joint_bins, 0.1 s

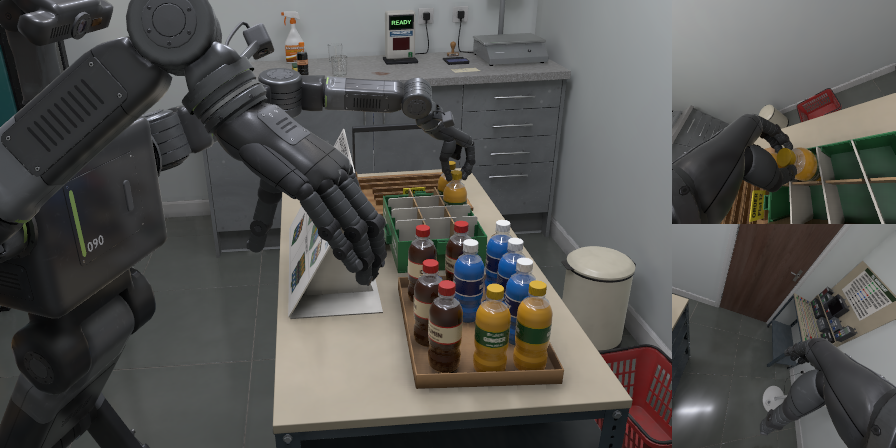R joints 114 40 -73 75 -102 95 -146, 552 -248 459, 0 0 -100, 100 0 0, 96, tips 15 -12 123, 21 106 124, 4 106 125, -13 107 122, -28 104 102. L joints 106 76 -113 58 77 -54 35, 473 717 167, 0 -1 -100, -69 -72 1, 21, tips 15 -28 124, 24 -63 126, 6 -64 125, -11 -43 55, -22 -42 51. Torso joints 365. Base. Camera 782 -719 731, -36 83 -43, 92 38 -4

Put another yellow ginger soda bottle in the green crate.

128 128 128 128 128 128 128 255 128 128 128 128 128 128 128 128 128 128 128 128 128 128 128 129 127 129 127 128 126 127 61 128 128 128 128 128 128 128 127 128 128 128 128 128 128 128 128 128 128 128
